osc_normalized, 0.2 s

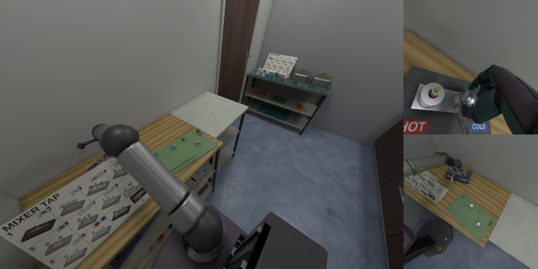R 793 20 105, 1 0 -100, 100 -4 1, 19, tips 14 23 124, 15 71 125, 7 43 73, -10 42 63, -22 41 58. Base. Camera -4 90 756, 46 -56 -68, -77 -64 0

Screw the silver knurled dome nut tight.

[-0.001, -0.002, 0.113, 0.000, 0.000, 0.000, 0.50, 0.000, -0.012, 0.000, 0.000, 0.010, 0.000, 0.000, 0.000, 0.008, 0.000, 0.000, 0.000, 0.006, -0.007, 0.003, 0.000, 0.000, 0.000]
